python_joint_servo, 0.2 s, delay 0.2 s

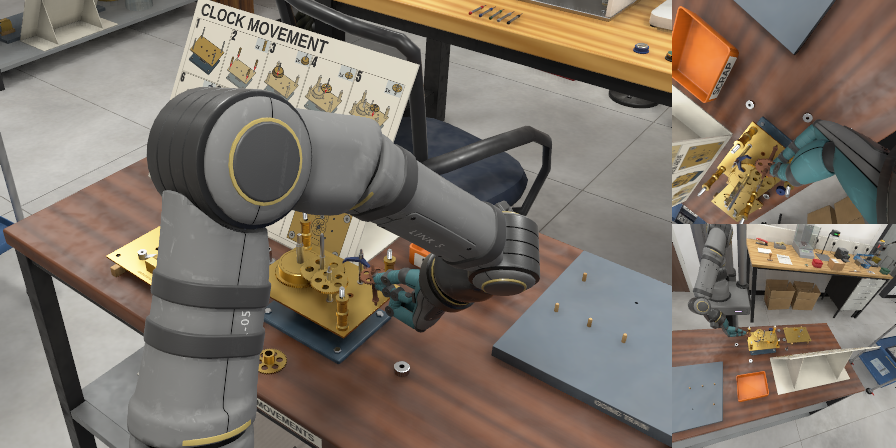R joints -37 24 -49 117 66 70 51, 450 123 112, 14 97 -19, -2 -19 -98, 0, tips 13 34 104, 14 44 106, 5 38 53. Torso joints 530. Base. Camera -143 -296 702, 63 52 -57, 63 -78 -1
arm.servo_j([-0.652, 0.416, -0.847, 2.038, 1.161, 1.222, 0.885])
arm.gripper.move(0.000)
arm.move_thumb(0.013, 0.034, 0.104)
arm.move_index(0.014, 0.044, 0.106)
arm.move_middle(0.005, 0.038, 0.053)
torso.move(0.530)
base.move(0.000, 0.000, 0.000)

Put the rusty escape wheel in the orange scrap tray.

arm.servo_j([-0.637, 0.418, -0.856, 2.037, 1.151, 1.239, 0.871])
arm.move_thumb(0.014, 0.044, 0.101)
arm.move_index(0.016, 0.033, 0.101)
arm.move_middle(0.005, 0.038, 0.052)
